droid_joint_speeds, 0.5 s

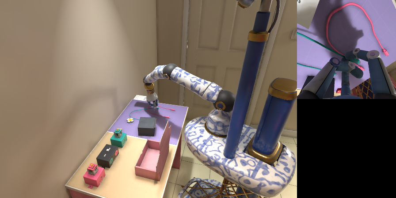R joints -4 71 -22 59 17 60 134, 626 -92 36, -14 -9 -99, -84 -52 17, 14, tips 0 28 102, 9 0 131, -8 0 131. Torso joints 573. Base. Camera -244 846 892, 61 -61 -51, -73 -69 -4

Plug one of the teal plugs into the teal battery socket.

[-0.11, -0.49, 0.04, 0.42, -0.26, -0.04, -0.65, 1.00, 0.000, 0.000, 0.000, 0.000, 0.000, 0.000, 0.000, 0.000, 0.000, 0.000, 0.000, 0.000, 0.000]
